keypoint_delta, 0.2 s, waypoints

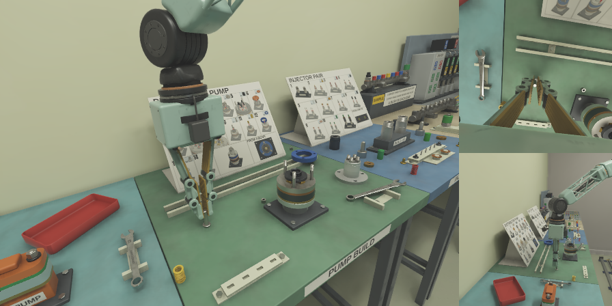R -89 293 422, 0 100 0, 86 0 51, 9. Base. Camera 344, -3 37 93, 100 9 0

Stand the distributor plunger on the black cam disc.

R500500500504499502496499498 B500500500
